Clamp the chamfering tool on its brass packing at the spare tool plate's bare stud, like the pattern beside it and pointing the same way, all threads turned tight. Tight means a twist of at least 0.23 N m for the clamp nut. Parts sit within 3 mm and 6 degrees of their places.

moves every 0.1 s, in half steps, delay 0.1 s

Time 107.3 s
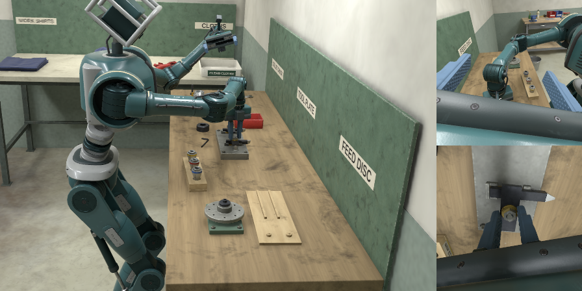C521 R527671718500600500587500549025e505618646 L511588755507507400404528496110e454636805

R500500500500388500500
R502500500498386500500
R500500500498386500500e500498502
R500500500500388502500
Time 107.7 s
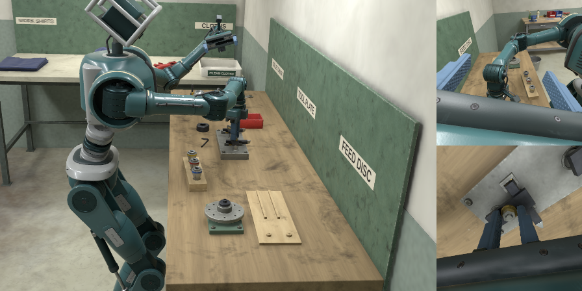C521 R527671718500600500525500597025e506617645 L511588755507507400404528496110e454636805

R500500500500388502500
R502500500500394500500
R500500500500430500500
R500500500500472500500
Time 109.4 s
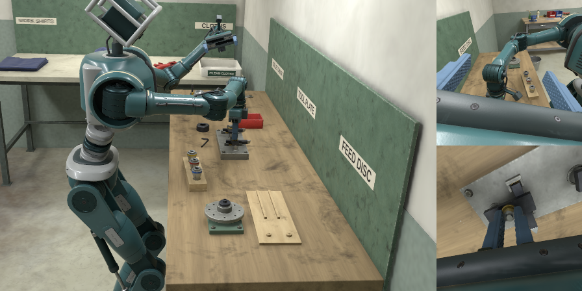C521 R527671718499600500522500597016e506616646 L511588755507507400404528496110e454636805

R500500500502610498500
R500500500502610498500
R500500500502608498500
R500500500500608500500
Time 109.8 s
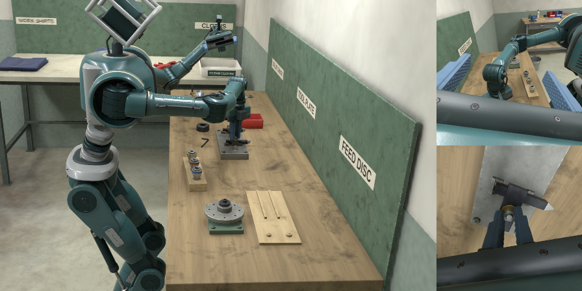C521 R527671718500600500584500554016e505619646 L511588755507507400404528495110e454636805

R500500500500610500500
R500500500500608498500
R500500500500608498500
R498500500500608498500
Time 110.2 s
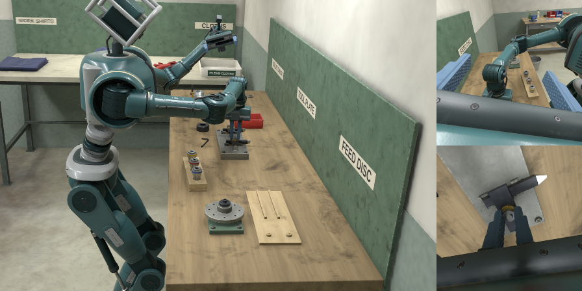C521 R527671718500600500598500479016e505620646 L511588755507507400404528495110e454636805

R498500500500608498500
R498500500502610498500
R498500500502610500500
R498500500500606500500
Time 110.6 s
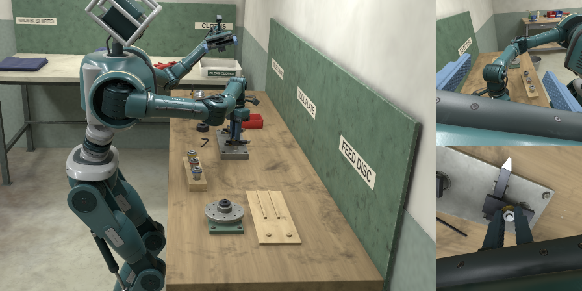C521 R527671718500600500555500416016e505621646 L511588755507507400404528495110e454636805

R498500500500590500500
R498500500500572500500
R498500500500562500500
R498500502502556500500
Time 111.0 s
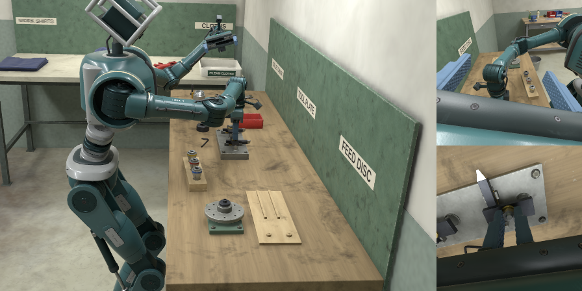C521 R527672718500600500498500400016e505622646 L511588755507507400404528495110e454636805

R498500502502536500500
R498500502500516500500
hold
hold
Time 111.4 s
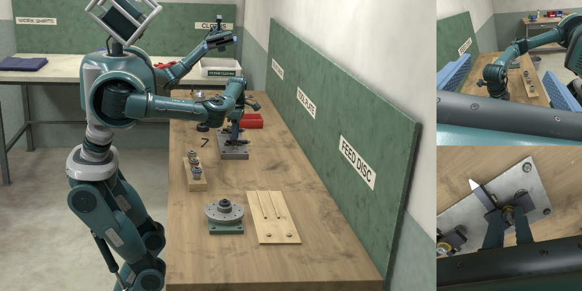C521 R527672718501600500478500402016e505623646 L511588755507507400404528496110e454636805

R498500500502502502514
hold
hold
hold
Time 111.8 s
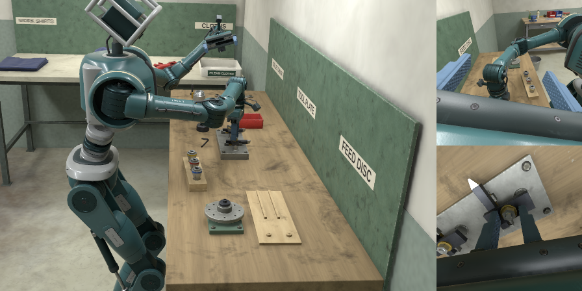C521 R527671718500600500477500403030e505623646 L511588755507507400404528495110e454636805

R500498500
R500480500e500498502
R500458500500500498530
R493432495503500494500
R486416486507500491500
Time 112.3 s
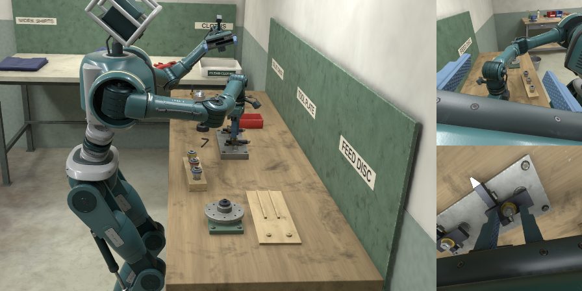C521 R527668718500600501477500403036e505622646 L511588755507507400404528496110e454636805

R477414477514500486500
R472422472519500482500
R475440474516500484500e510476443
R482460483512500490500e506470456
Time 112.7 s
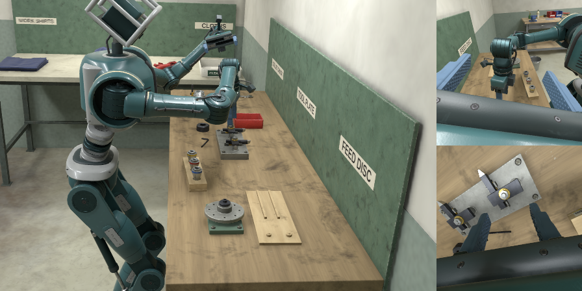C521 R522651713510599510478512403060e508616636 L511588755507507400404528496110e454636805

R491482493505500495500e503476478
R496494497
hold
hold
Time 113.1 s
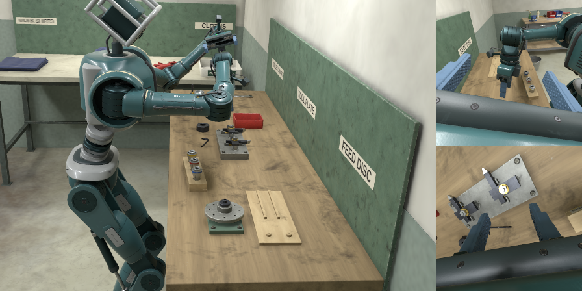C521 R520645711515598515478518404060e508612631 L511588755507507400404528495110e454636805

hold
R500500500
hold
hold
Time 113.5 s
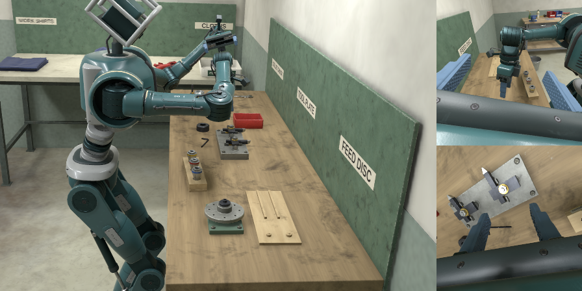C521 R520645711515598515478518404060e508612631 L511588755507507400404528496110e454636805

hold
hold
hold
hold
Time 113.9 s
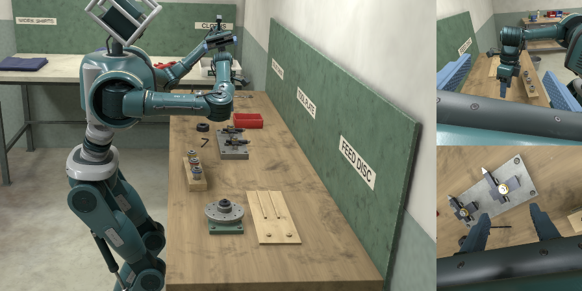C521 R520645711515598515478518404060e508612631 L511588755507507400404528496110e454636805

done
